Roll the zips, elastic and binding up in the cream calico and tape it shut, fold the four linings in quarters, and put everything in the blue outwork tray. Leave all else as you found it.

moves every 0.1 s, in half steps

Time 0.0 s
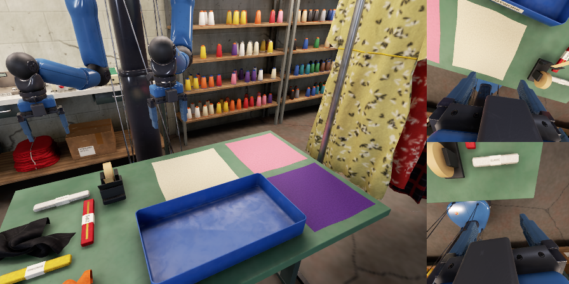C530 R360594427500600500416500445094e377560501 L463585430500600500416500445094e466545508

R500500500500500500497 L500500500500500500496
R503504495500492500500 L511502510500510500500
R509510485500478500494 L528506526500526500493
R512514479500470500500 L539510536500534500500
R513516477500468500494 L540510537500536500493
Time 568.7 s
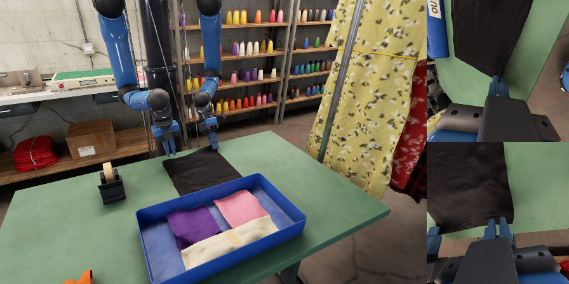C530 R458627449506600503409507459012e405584508 L501636473526579444467562572002e499582584

R517492505492498512500
hold
hold
R498500499500500500500
R500500500
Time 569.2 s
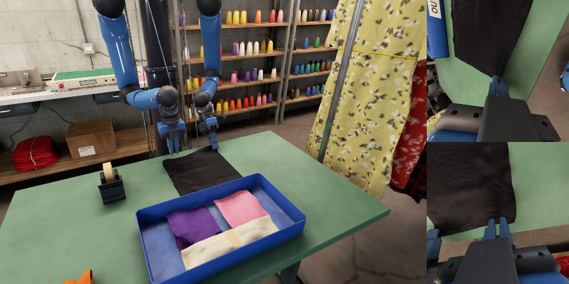C530 R460626450500600499409500458012e406584507 L501636473526579444467562572002e499582584

R502500501500498500503 L500498500500500500510
R502498499500492500500 L500496500500500500507
R501496496500486500504 L500492500502500501513
R502496494502484501500 L500492500
R502496494502484501500 L500494500500500500516
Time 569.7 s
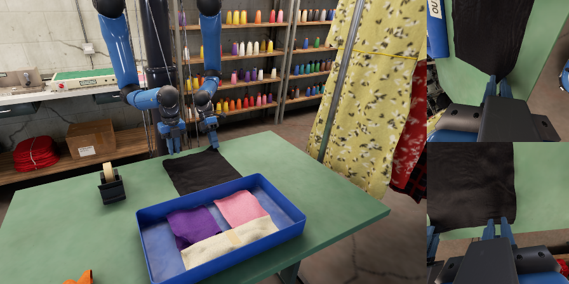C530 R460626449500600500413500450016e407584507 L501635473526579445467561572010e499582584

R502496492500482500500 L500494500500500500500
R504498493500482500504 L500496500502500501500
R504498493500484500500 L500498500504500501500
R505498491500482500500 L500498500503500503500
R503498489500476500500 L499496504507500504500
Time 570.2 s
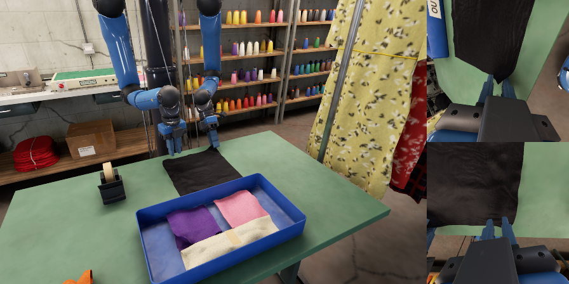C530 R461625447500600500423500436020e409583505 L501634473525581446466559573022e498582583

R506500487500470500504 L497492510509500505503
R506502487500466500500 L495486511511500505500
R507500485498466499500 L493482515511500505504
R507500483498466499500 L494482513511500503500
R510502482500466500503 L495482511511500503500
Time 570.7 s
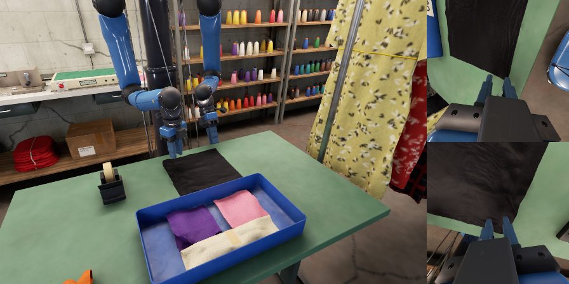C530 R463625443500600500446500416024e411582502 L500630476521587455464550579026e498583582

R510502480500466500500 L496484501513500506500
R510502480500466500500 L499484489516500509504
R510502480500468500500 L501484477519500508500
R510504480500468500504 L503484470517500507500
R510502480500466500500 L505484462517500507500
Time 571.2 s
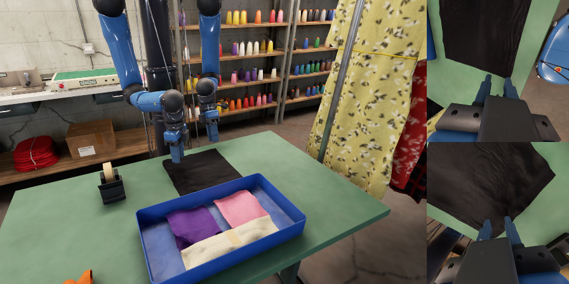C530 R466626437500600500476500403031e415581497 L500626472515594468461535585030e496584570

R510502482500466500500 L505486457517500507504
R507504483500466500500 L504490459517500507500
R507504485500466500503 L503494461517500507500
R506504487498466499500 L505498464513500506500
R507502490498468499500 L504500466511500505500
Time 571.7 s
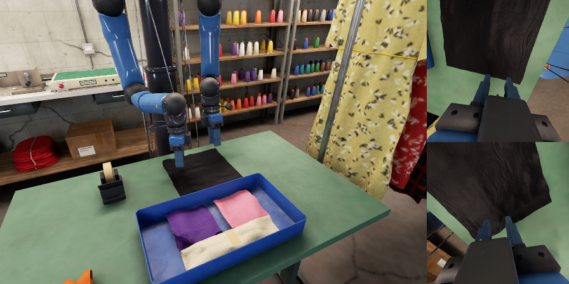C530 R468627433500600500509500400034e417579494 L501624461509598483459519589034e495584549

R505504491500474500500 L504504468509500505500
R504504493500480500500 L505506468509498505500
R504506493500484500500 L504508468509500505500
R504506493500484500500 L504510468509500505500
R504508493500484500500 L503516470509500505500
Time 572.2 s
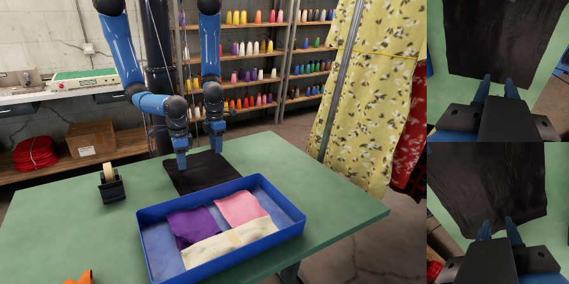C530 R470629431500600500529500404034e419579492 L502626452504600492458509590034e496581536

R504510495500484500500 L503518470509500505500
R501508496500484500500 L505520468509500505500
R501508498500484500500 L505520470510500503500
R501506498500490500500 L503512484506500502500
L499502496
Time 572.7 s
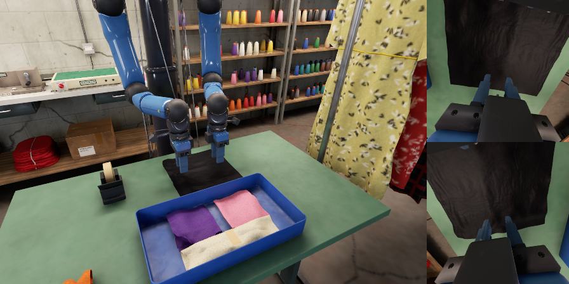C530 R470631429500600500542500409034e419578491 L503631445500600500458500591034e498576524

hold
hold
hold
L500500500
R499506502 L500508500
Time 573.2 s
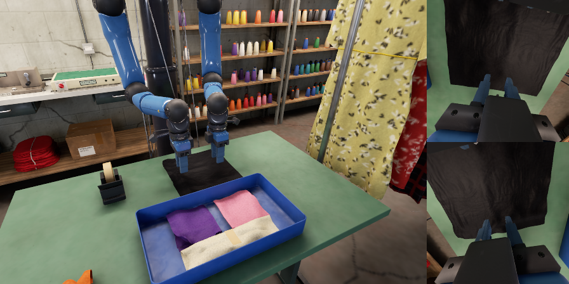C530 R470631429500600500542500409034e419578491 L503631445500600500458500591034e498576524

R499518504 L502518501
R498524506 L501524502
R499522504 L499522502
R499516502 L499518502
R500512500 L500512500
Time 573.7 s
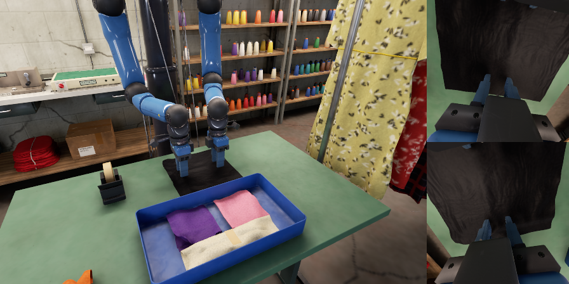C530 R470636430500600500542500409034e419578492 L503636445500600500458500591034e498576525

R500510500 L500510500
R500506500 L500508500
R500506500 L500506500
L500504500
hold
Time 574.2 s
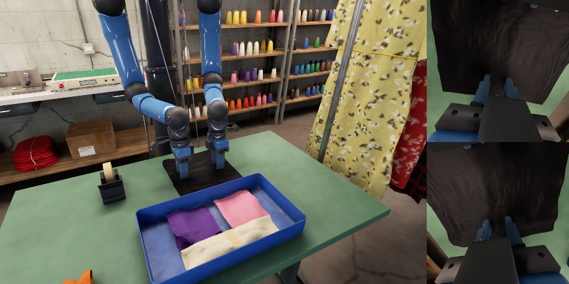C530 R470638430500600500542500409034e419578492 L504638445500600500458500591034e498576524

R500504500
hold
hold
R500504500500500500495 L500504500500500500495
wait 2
R500504500500500500495
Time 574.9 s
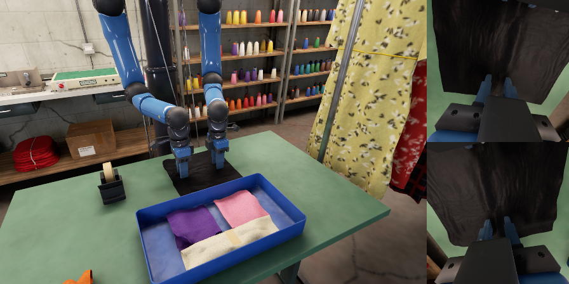C530 R470638430500600500542500409029e419578492 L503638445500600500458500591029e498576524

L500504500500500500495
R500504500500500500495
L500504500500500500495
R500504500500500500495
L500504500500500500495
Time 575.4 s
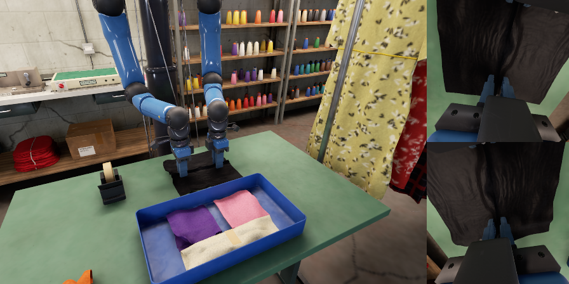C530 R470638430500600500542500409014e419578492 L503638445500600500458500591019e498576524

R500504500500500500495
L500504500500500500495
R500504500500500500497
L499504502500500500497
R500504500500500500497
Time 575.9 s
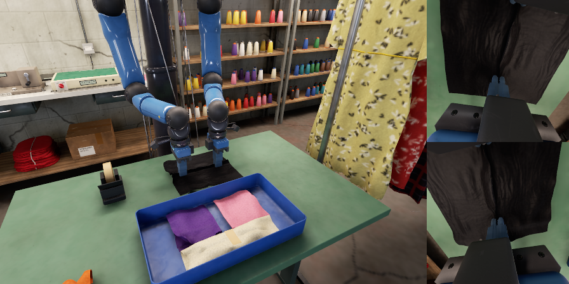C530 R470638430500600500542500409002e419578492 L503638445500600500458501591002e498576525

L502504501502500501497
hold
R500504500500500500504
L500504500500500500504
hold
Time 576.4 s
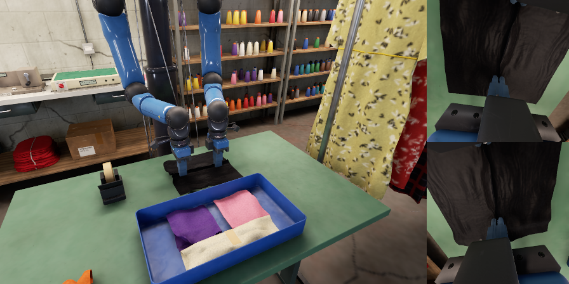C530 R470638430500600500542499409002e419579492 L503638445500600500458500591002e498576524

hold
hold
hold
hold
hold
R501484498498500499500 L500484500498500499500
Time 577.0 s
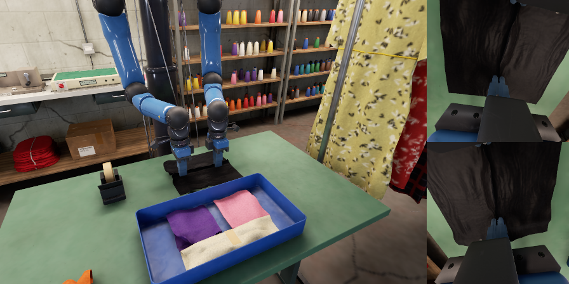C530 R470638430500600500542499409002e419579492 L503638445500600500458500591002e498576524

R502464494494500498500 L502464499495500496500
R504454493493500496500 L503452497493500496500
R504454493493500496500 L501452496493500496500
R504454493492500498500 L502454494493500496500
R505454489492500498500 L502454492492500498500
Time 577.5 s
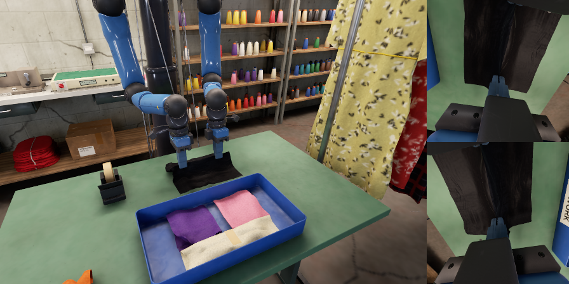C530 R471627428503600493542492410002e418579493 L504627444503600494458507591002e497577527

R506454487493500496500 L505452489492500498500
R509450484493500496500 L508450486493500496500
R512448483490500497500 L512450483491500495500
R515450479490500497500 L515450479491500495500
R517458478491500495500 L517456478491500495500
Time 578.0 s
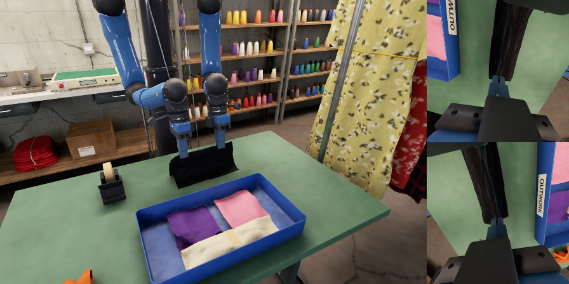C530 R474613424507599485541484410002e420578491 L507613439507599486459516590002e498576525

R518464476491500495500 L518466476491500495500
R518472474491500495500 L519474472492500498500
R519480472 L519480470494500498500
R520484468496500499500 L520484468495500496500
R523486465494500498500 L523486465495500496500
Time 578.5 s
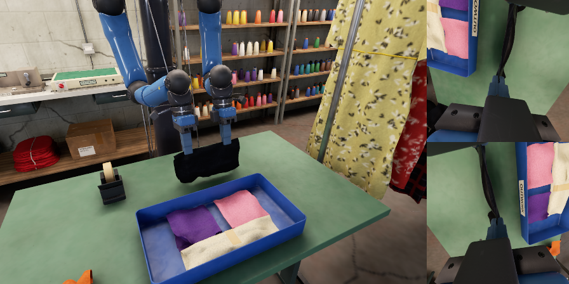C530 R479606416510597479541477412002e424575486 L512606432510597479459523588002e499574520

R523490465494500498500 L523490465494500498500
R523494467497500497500 L523494467
R523498467 L523498467
R520502468498500499500 L520502468498500499500
R520508468 L520506468
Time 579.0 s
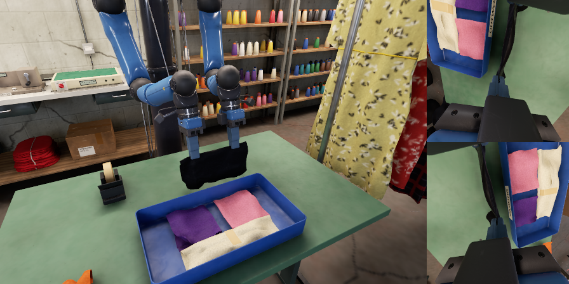C530 R485605407511597477541474412002e429570480 L518605422511597477459526588002e502569512

R519510472 L519510472
R512506483 L512506483
hold
hold
hold
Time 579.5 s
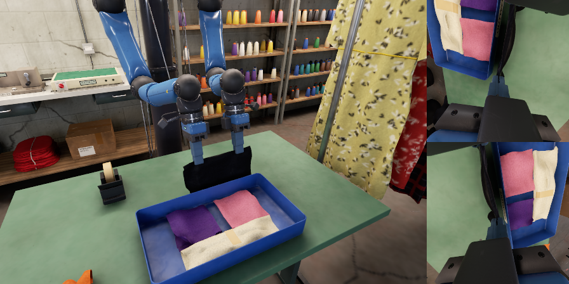C530 R488607403511596476541474412002e431568477 L521606418511597476459526588002e503567509

L499500502
hold
hold
hold
hold
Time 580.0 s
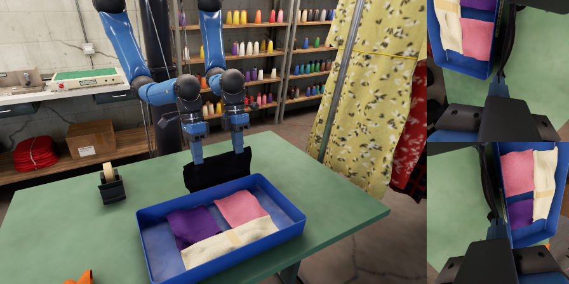C530 R488607403511596476541474412002e431568477 L521607418511597476459526588002e503567510

hold
hold
hold
hold
hold
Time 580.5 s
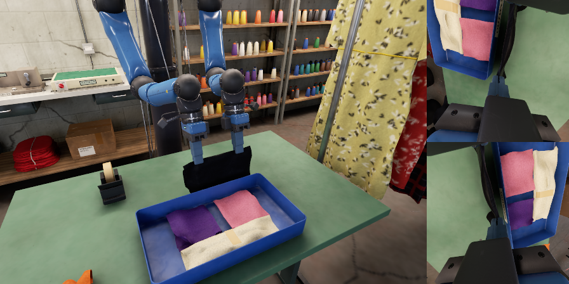C530 R488607403511596476541474412002e431568477 L521607418511597476459526588002e503567510

hold
hold
hold
hold
hold
R495508511 L495508509
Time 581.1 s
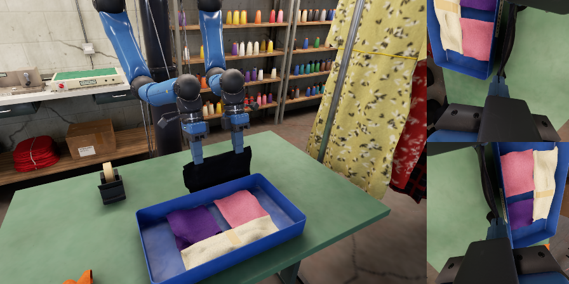C530 R488607403511596476541474412002e431568477 L521607418511597476459526588002e503567510

R490516520498500499500 L490514520498500499500
R489518524 L488516526
R488514526496500499500 L488516526499500498500
R488514526496500499500 L488516526497500497500
R489516524497500497500 L489514524494500498500
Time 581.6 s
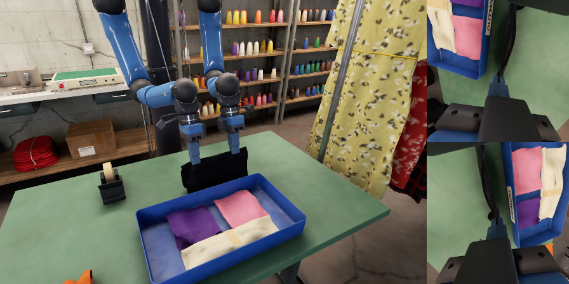C530 R485611409512596474540471413002e427573483 L518611425512596475460528587002e501572517

R491514524495500496500 L489514524494500498500
R490512526494500498500 L488514526494500498500
R487514528494500498500 L487514528495500496500
R485516529495500496500 L487514529495500496500
R485518529491500495500 L487518529491500495500
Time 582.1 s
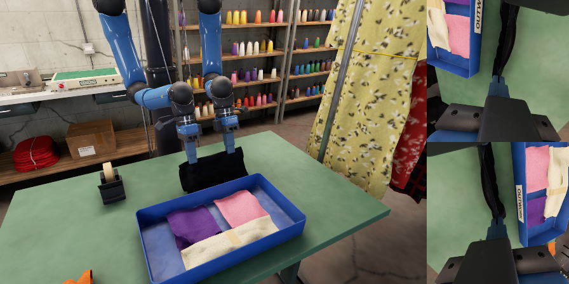C530 R482615416514594469539466415002e420578492 L515615432515594470461534585002e499578527

R486522531489500495500 L484524531489500495500
R486528533487500494500 L484528533487500494500
R484528531487500494500 L486526531487500496500
R490518520 L492516520492500498500
hold
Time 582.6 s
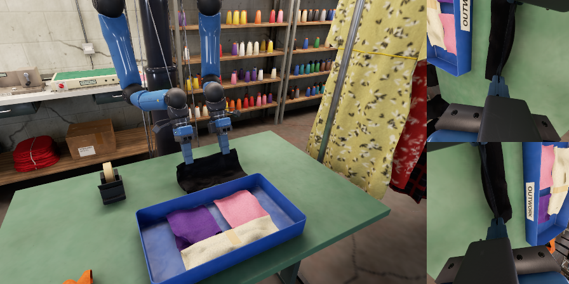C530 R478621424519590460538456419002e411583503 L511621440519590460462544581002e496582542

hold
L501502498
hold
R499498502
hold
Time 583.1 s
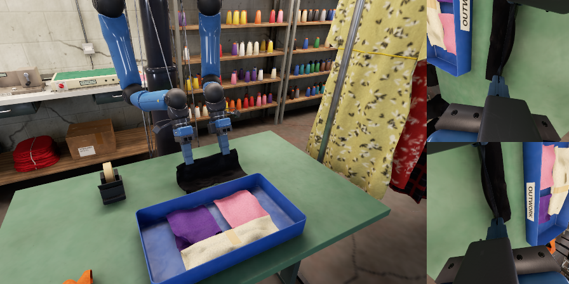C530 R478622424519590460538456418002e411583503 L511622439519590460462544582002e496582541

R501498504 L499500502
hold
R500500500 L500500500
hold
hold
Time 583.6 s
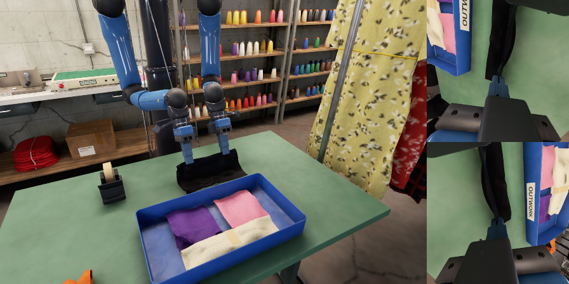C530 R478622424519590460538456418002e411583503 L511622440519590460462544582002e496582542

R493514515492500498500 L493514515493500496500
R487530528487500494500 L487530528487500494500
R484534531485500493500 L484532531485500493500
R487528528485500493500 L487526529485500493500
R488526526487500494500 L488526526487500494500
